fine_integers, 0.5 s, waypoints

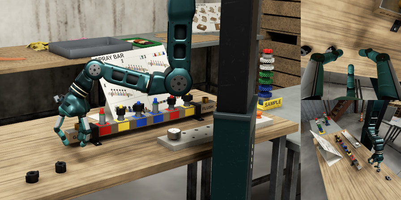R 377 121 80, 0 -1 -100, -82 -57 1, 48, tips 0 -32 152, 28 16 152, -27 16 152. Base. Camera -281 1443 647, 28 -92 -28, -96 -29 0
37664,12072,8021,27709,-14519,32,4756,0,-3230,15243,2797,1615,15223,-2740,1582,15218,0,0,0

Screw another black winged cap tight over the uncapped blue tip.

39862,19693,5142,28983,-12044,64,4722,0,-3202,15204,2794,1571,15191,-2788,1568,15227,-6,0,-4
